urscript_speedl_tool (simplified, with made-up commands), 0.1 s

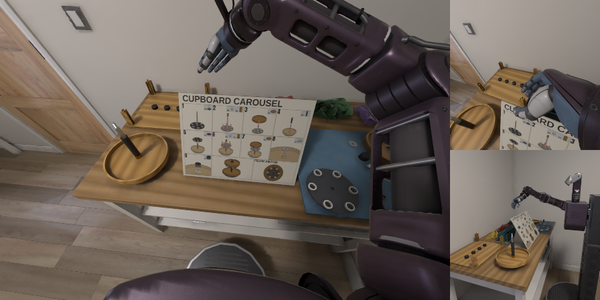R -58 170 413, -67 74 -6, 5 12 99, 31, tips 13 18 104, 17 61 105, 3 61 105, -11 62 103, -24 64 92. Base. Head 6 52. Camera 523, 0 79 62, 100 0 0

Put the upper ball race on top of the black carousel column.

speedl(in_tool([-0.173, -0.134, -0.112, 0.19, 0.21, 0.30]), a=5)
rq_move(156)
set_thumb([0.000, 0.000, 0.000])
set_index([0.000, 0.000, 0.000])
set_middle([0.000, 0.000, 0.000])
set_ring([0.000, 0.000, 0.000])
set_little([0.000, 0.000, 0.000])
set_base([0.000, 0.000, 0.00])
set_head([0.00, 0.00])
